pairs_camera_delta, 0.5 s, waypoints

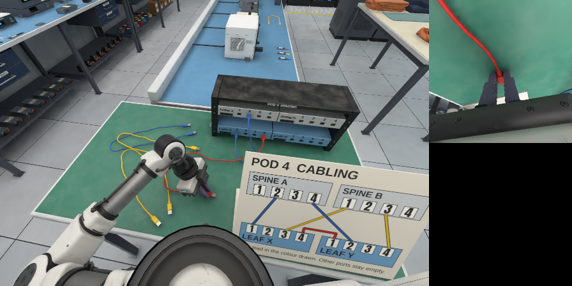R -27 166 619, 40 67 62, 28 -73 62, 13. Base. Head -10 50. Camera 596, 0 -64 -77

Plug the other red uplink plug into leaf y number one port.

position x=+20 y=-59 z=-55 rotation rx=+0.1 ry=-5.0 rz=-6.6 grip=-13 | base forward=+0 left=+0 turn_left=+0.0
